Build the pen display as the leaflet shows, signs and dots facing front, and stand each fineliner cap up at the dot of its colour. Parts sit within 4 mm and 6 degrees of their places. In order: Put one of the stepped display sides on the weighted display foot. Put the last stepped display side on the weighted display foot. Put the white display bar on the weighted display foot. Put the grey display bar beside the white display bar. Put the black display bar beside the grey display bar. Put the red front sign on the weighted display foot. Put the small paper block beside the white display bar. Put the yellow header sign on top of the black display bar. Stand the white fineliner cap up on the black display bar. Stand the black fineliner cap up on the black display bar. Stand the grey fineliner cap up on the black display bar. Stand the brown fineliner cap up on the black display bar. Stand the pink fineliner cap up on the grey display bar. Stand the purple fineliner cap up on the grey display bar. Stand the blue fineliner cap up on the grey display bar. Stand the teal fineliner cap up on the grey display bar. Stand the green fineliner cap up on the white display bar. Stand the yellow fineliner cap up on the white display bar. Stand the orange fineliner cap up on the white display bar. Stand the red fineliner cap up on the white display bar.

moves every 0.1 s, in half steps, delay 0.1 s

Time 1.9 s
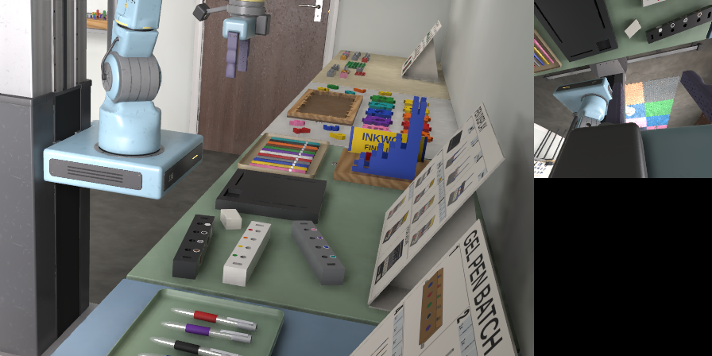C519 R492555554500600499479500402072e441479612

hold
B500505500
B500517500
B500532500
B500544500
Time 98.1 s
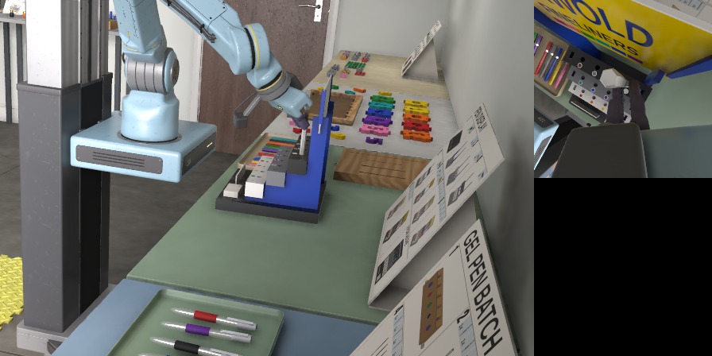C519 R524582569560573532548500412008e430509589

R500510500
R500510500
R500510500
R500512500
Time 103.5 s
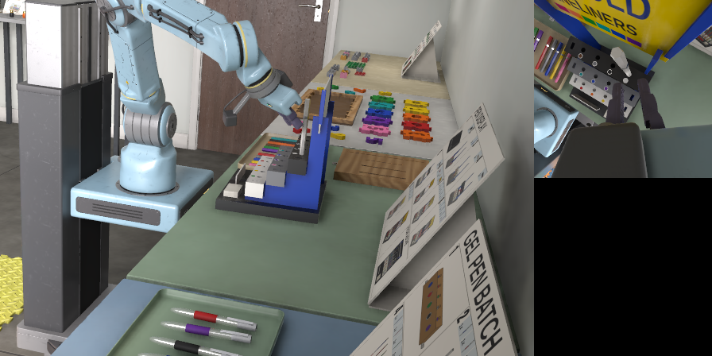C519 R519580568560573532548500412020e427531603

R478424509501502507500
R477404529504502515500
R481402553506504525500
R491414573506504532500
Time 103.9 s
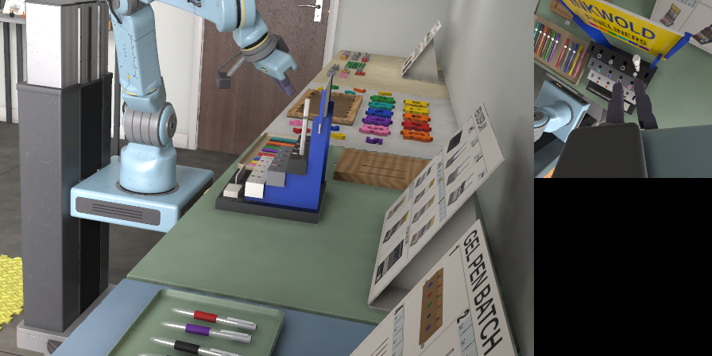C519 R514560573552579533545507411015e430523614

R498428595507506539500
R502444606507508541500
R506458614505508545500
R511470619504510546500e535486555
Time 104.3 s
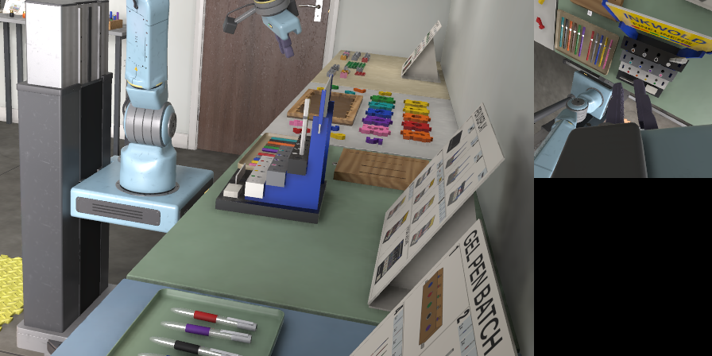C519 R514548592532589534537521409015e436518626

R515484619502510546500
R516492622500510545500
R518502622500510545500
R519510621498510546500
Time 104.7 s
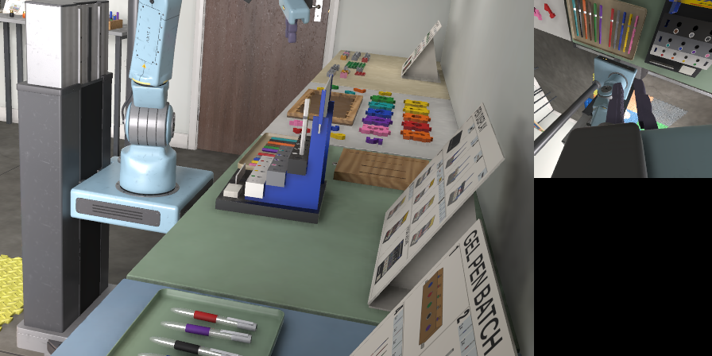C519 R516544619504595532520531407015e443515637

R519518616494510544500
R519526619493510541500
R520534617491510540500
R521542611491510540500e563518486
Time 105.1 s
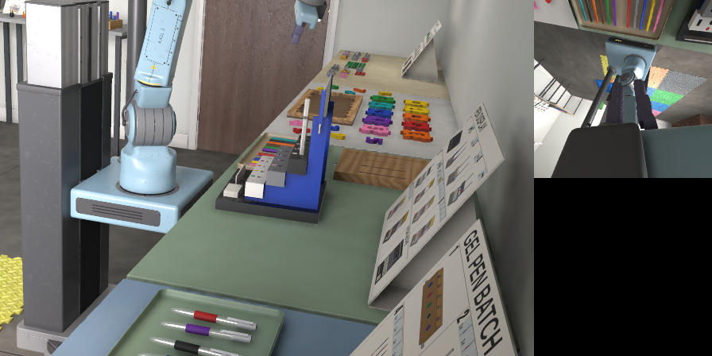C519 R520550648473592528500529404015e454515641

R521550606490508538500e570522485
R519558601489506535500
R519566596489506532500
R518574589488508530500
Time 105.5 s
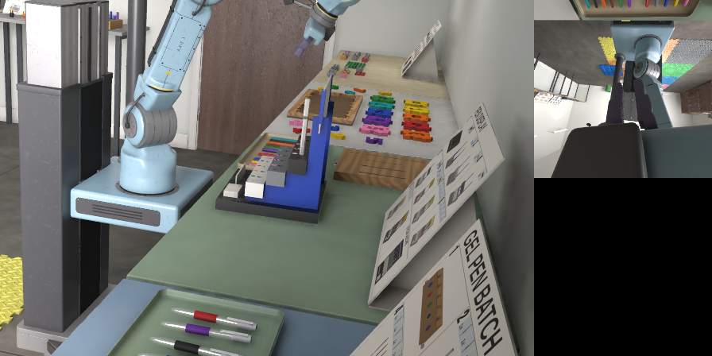C519 R524561668452585523489520403015e466519639

R517582582489506526500
R517592575490504524500
R515600565490504520500
R511606554492504516500e573544511
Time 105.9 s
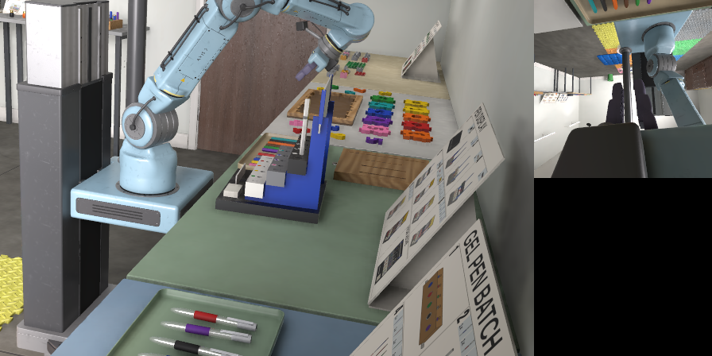C519 R528582687436575518482507402015e488529644

R510612543494504513500e570548508
R508616533495502511500e565550508
R505610522496502507500e555548507
R503602513e546544502
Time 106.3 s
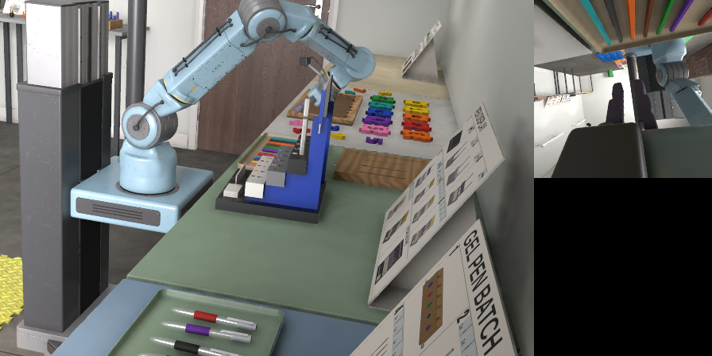C519 R529607695429569515480501402015e503540646

R502576505
R501544503
R500520500
R501506498500500500500
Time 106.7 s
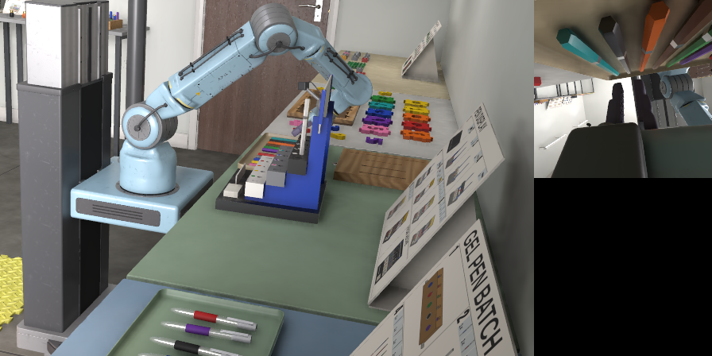C519 R529618696430569516479501402015e507544646

hold
hold
R500510500
R499522502
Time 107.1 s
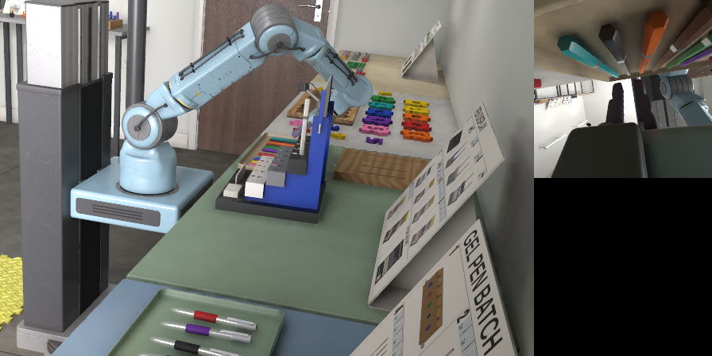C519 R530619696430569516479501402015e508545646

R499528502
R498526499498500499497
R499516497
R499504497
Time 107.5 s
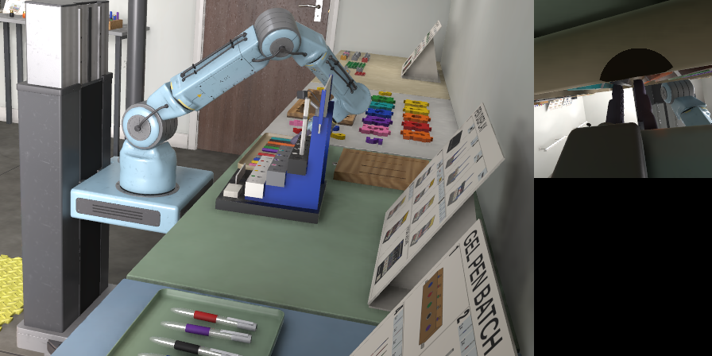C519 R529625696430569515479501402012e510547646

hold
R501500498500500500489
hold
hold
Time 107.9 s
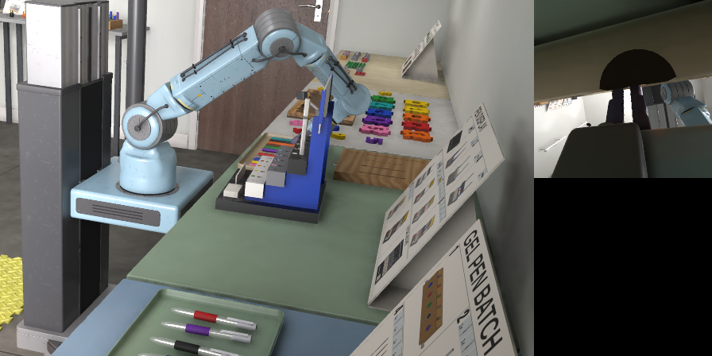C519 R529625695430569515479501402009e510547646

hold
hold
hold
R500494500
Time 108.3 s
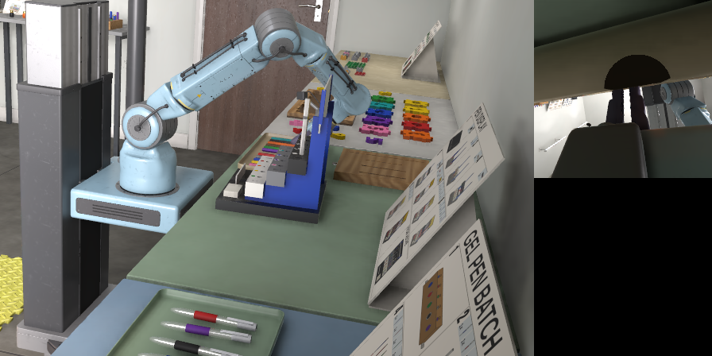C519 R529625695430569515479501402008e510547646

R500482500
R500474500
R500472500
R500478500
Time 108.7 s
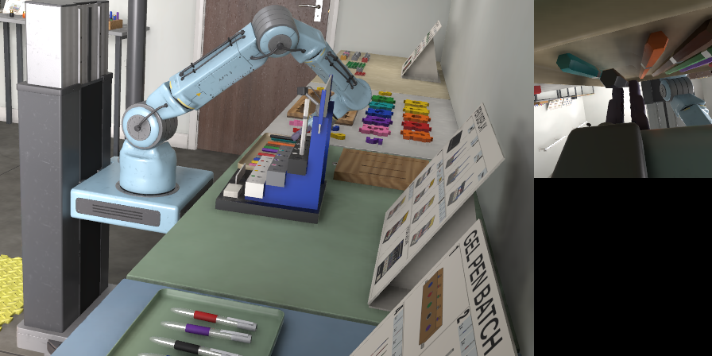C519 R529621695430570515479501402008e508546646

hold
R500498500
hold
hold
R501476498
